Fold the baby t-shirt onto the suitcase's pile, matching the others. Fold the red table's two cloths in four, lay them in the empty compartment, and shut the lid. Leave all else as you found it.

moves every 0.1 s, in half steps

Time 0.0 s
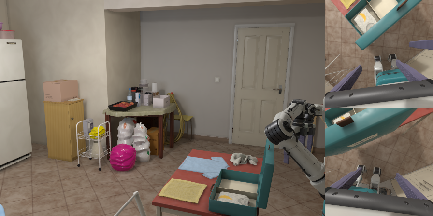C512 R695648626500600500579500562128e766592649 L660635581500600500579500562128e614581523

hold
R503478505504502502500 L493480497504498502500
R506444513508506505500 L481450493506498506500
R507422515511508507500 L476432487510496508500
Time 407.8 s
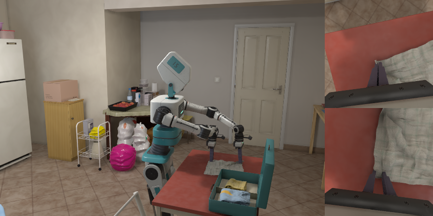C512 R600723790500600500470500405022e571642722 L654720776509599496460500409002e606634838

hold
R498508497500500500497
hold
R499510498500500500497
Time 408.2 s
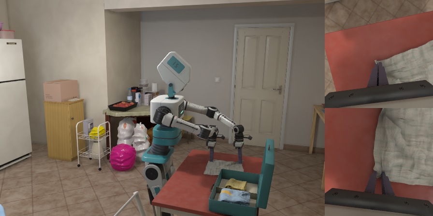C512 R599723789500600500470500405017e571642721 L654720776509599496460500409002e606634838

hold
R499510498498500501497
R498510497
R498510497500500500497
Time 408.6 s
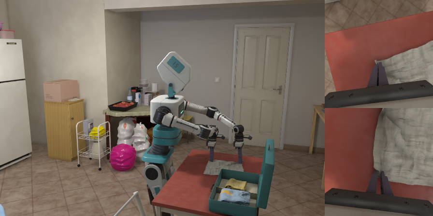C512 R599723789500600500470500405012e571642721 L654720776509599496460500409002e606634838

hold
R499510498501500502497
R498510497
R498510497500502500505
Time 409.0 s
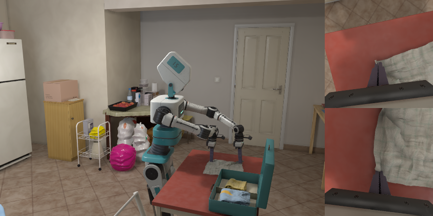C512 R599723789500600500470500405003e571642721 L654720776509599496460500409002e606634838

hold
R498512497498500501495
hold
R497512495
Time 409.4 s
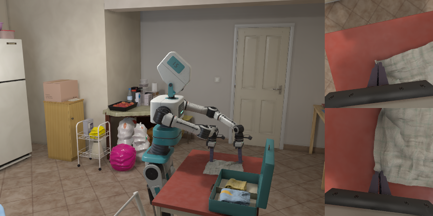C512 R599723789500600500470500405002e571642721 L654720776509599496460500409002e606634838

hold
R498510497
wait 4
R497512495
hold
hold
R494500494498498501500 L499492498500494500500
R490488492498496501500 L498482497499488498500
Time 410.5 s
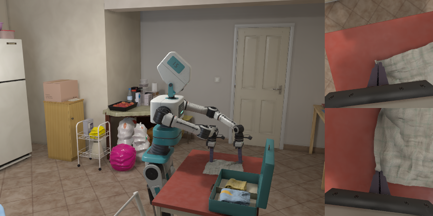C512 R599723789500600500470500405002e571642720 L654720776509599496460500408002e606633838

R491476494500496500500 L497476495499486498500
R491472496500494500500 L496476493497486499500
R491472496500494500500 L496478493497486499500
R491474496501496502500 L497480495498488501500
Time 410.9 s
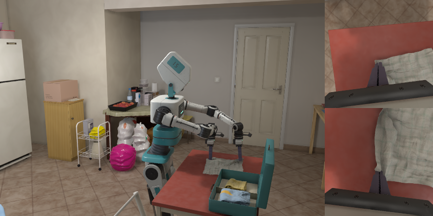C512 R597718788500600500475500403002e571639718 L653714775511599495471499404002e606631840

R495484496 L498488497500492500500
R499496498498498501500
hold
hold
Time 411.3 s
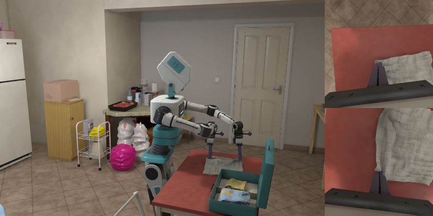C512 R596716787500600499476499403002e572638717 L653712774511599496475499403002e606630840

hold
R496498500 L501500497
R492494502 L501498497
R491494501 L499496498
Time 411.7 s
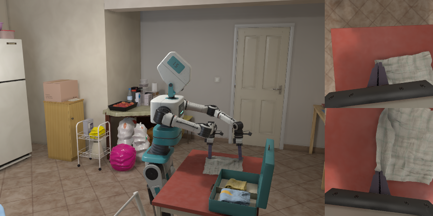C512 R595715787500600499476499403002e572638717 L653712774511599496475499403002e606630839

R491494501 L499496498499498498500
R491494501502498499500 L502496499
R489494502 L502496499
R489494502
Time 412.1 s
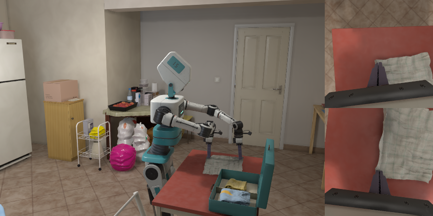C512 R593714787500600500477500403002e571638716 L653711774512599496475499403002e607630840

R490494503 L502498499499498498500
R490494503 L502496499
R488494503 L502496499499498498500e503488501
R488494503 L503496498e502490499
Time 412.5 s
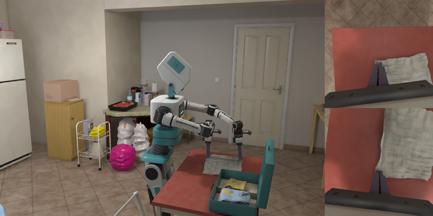C512 R592712788501600500477500403002e572637716 L652711773512599495476498403002e607629840

R488494503501498502500 L505494497
R485494502 L506494499499498498500
R500502500500500500500 L500500500500500500500
R503506501499500503500 L504502502499500498500
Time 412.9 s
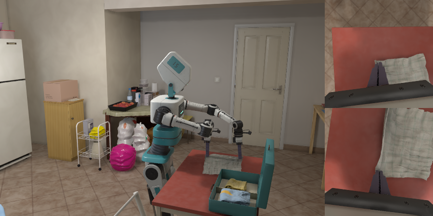C512 R591711788502600500477500403002e572637715 L652710773511599495477498403002e607628840

hold
L504500500
hold
hold
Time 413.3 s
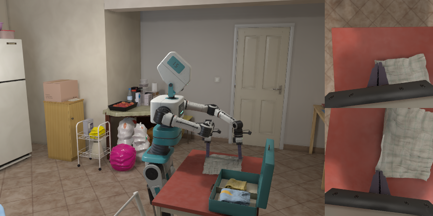C512 R591712788501600500477500403002e572637716 L652711773511599495477498403002e607629840

R493484485505498501500 L501484486498498492500
R490466469507496500500 L497470469495498489500
R486462457509498499500 L494466459495498489500
R484468454508498498500 L492468456497498490500
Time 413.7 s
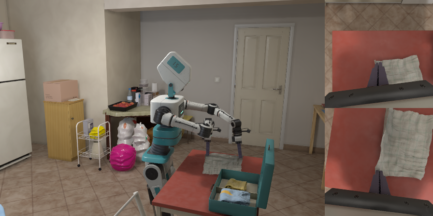C512 R590706782502600504478505402002e570635706 L651706768517598493478497403002e607627839

R484474451508498498500 L491472451495498491500
R483480449508498498500 L491476447496498493500
R482486448508498498500 L490484445496498493500
R483492445508500498500 L489490443495498491500e495490465
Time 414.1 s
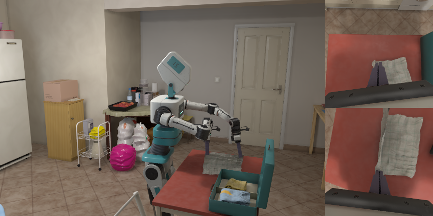C512 R588701772506599510480511403002e564634691 L648701758521597491479495402002e606625832

R482500443509500499500e455494429 L491498442495498491500
R482504443509498499500 L491502442495498491500
R482510443508498498500 L489510443493498493500
R481518446508498498500 L490516445495498491500
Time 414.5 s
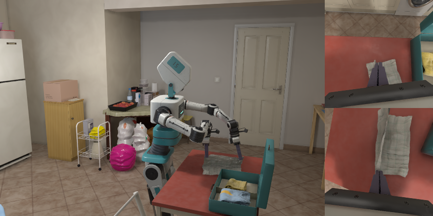C512 R584702758509598517481518404002e552633676 L645702744526596487480492402002e604625824

R482524448508498498500 L491522447495498491500
R481530450508498498500 L490526450495500491500
R484534454507498496500 L494532455495500491500
R485538460508500498500 L494536459493498493500
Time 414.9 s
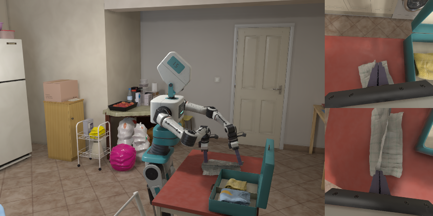C512 R582707748512597522482524404002e539635666 L642706734530594484480490403002e601629815

R485542464508500498500 L494540464493498493500
R487542468507498496500 L498540471495498491500
R491528482 L501526483
hold
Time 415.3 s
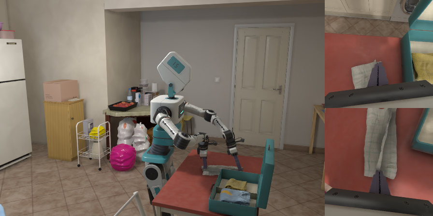C512 R580715741515595527484529406002e529637661 L640715727534592481480488403002e597634810

R496502500501500502500
L505500501
hold
R496504500 L505502501
